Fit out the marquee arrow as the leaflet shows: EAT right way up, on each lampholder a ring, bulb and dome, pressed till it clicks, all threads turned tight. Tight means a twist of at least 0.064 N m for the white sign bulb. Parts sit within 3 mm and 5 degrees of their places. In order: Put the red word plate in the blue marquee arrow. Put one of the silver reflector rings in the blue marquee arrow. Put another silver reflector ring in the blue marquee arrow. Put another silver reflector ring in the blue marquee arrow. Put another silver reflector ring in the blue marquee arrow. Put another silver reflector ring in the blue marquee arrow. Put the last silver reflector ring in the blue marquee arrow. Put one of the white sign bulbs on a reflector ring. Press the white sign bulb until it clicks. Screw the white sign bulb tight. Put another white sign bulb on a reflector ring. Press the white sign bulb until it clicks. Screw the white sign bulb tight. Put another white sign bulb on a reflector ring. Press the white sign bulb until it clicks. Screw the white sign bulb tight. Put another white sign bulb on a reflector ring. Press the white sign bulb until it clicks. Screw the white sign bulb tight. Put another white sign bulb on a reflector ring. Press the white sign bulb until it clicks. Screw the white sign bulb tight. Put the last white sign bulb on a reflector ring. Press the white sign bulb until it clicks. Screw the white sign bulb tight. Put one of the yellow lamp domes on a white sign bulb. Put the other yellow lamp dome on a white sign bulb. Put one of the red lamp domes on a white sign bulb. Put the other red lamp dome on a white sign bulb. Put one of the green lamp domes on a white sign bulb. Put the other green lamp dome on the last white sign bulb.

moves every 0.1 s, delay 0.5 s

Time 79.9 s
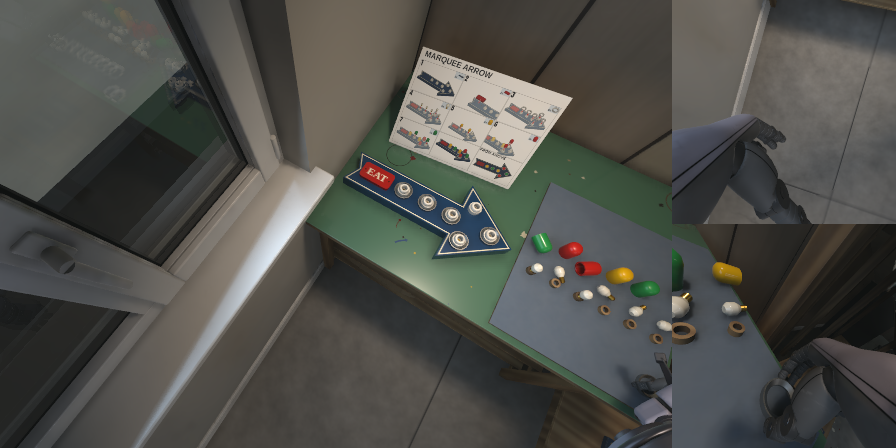C569 R700726231500600500600500496050t515514624i523579625m505580625r489540565l473538559e625619205 L459767142531561427520421443096t515512623i526395624m505394625r484394622l460398603e465640153

Rt502527494l500501498
Ri499487498r500501497l500501498
hold
Rt503527494r500501498l500501498
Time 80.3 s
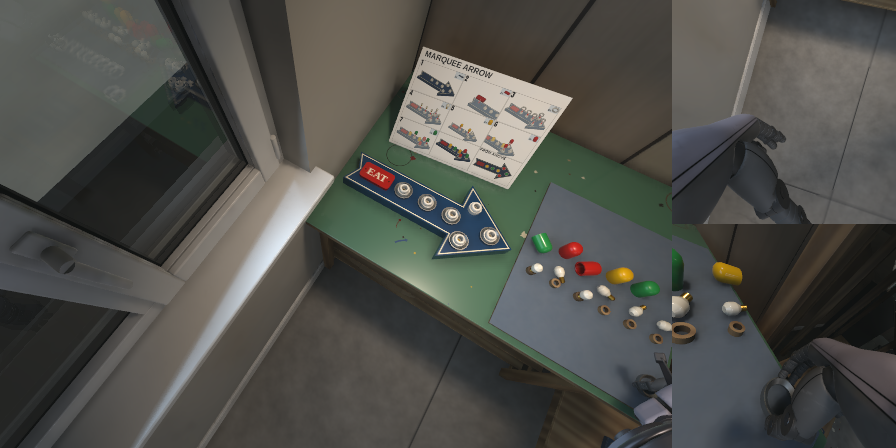C569 R700726231500600500600500496048t515516624i523578625m505579625r489540561l473538556e625619205 L459767142531561427520421443096t515512623i526395624m505394625r484394622l460398603e465640153

R499495502
R497486505500499500500
R491481512499496500500r500501499l500501499
R480481525499492500500
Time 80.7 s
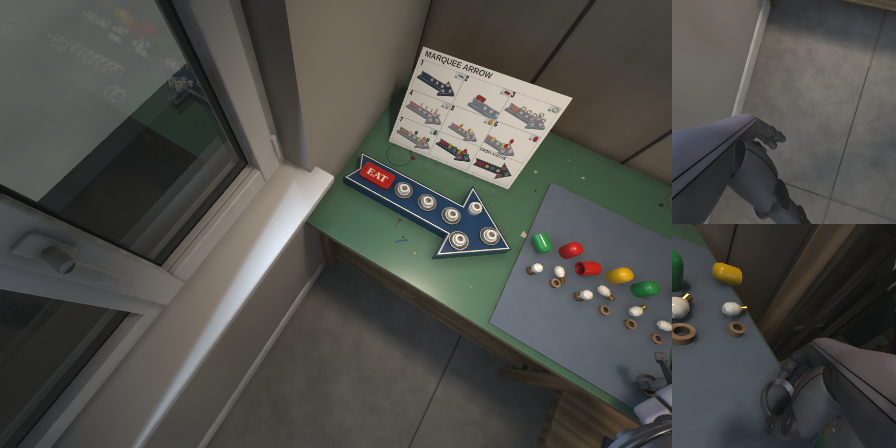C569 R700726231500600500600500496048t514515624i523578625m505579625r488541558l473539553e625619205 L459767142531561427520421443096t515512623i526395624m505394625r484394622l460398603e465640153

R471484536498489500500
R467487541498487501500
R466489542498487501500
R465491543498487500500
